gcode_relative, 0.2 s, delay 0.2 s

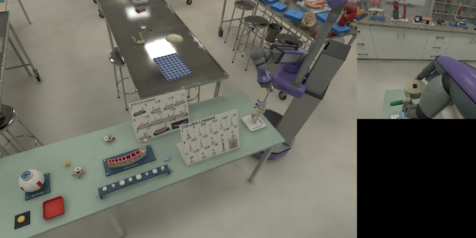R 79 551 393, -41 -27 -87, -55 83 0, 26, tips 15 13 122, 16 76 123, 7 32 70, -8 29 64, -17 31 57. Base. Camera -82 1839 1390, 36 -53 -76, -81 -59 3

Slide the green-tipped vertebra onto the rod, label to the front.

G91 G1 X0.3 Y0.6 Z-1.8 A0.0 B0.0 C0.0 S11.0
